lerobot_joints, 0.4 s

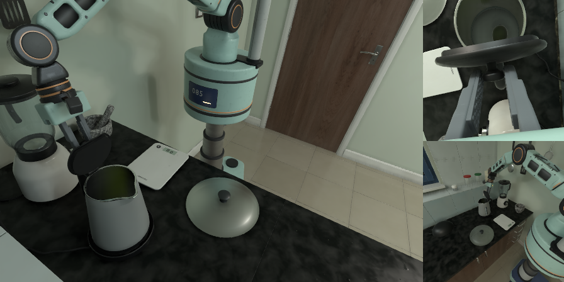R joints 3 60 0 61 21 62 76, 739 32 282, -1 32 -95, 100 1 -1, 23. Torso joints 376. Camera 990 485 662, -72 -36 -60, -50 86 8
{"j1.pos": 3.3, "j2.pos": 60.1, "j3.pos": -0.2, "j4.pos": 61.2, "j5.pos": 21.5, "j6.pos": 62.1, "j7.pos": 75.6, "grip.pos": 29, "t1.pos": 376.3}

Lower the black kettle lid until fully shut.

{"j1.pos": -6.5, "j2.pos": 60.2, "j3.pos": -5.7, "j4.pos": 61.9, "j5.pos": 16.5, "j6.pos": 58.5, "j7.pos": 84.6, "grip.pos": 21, "t1.pos": 376.3}
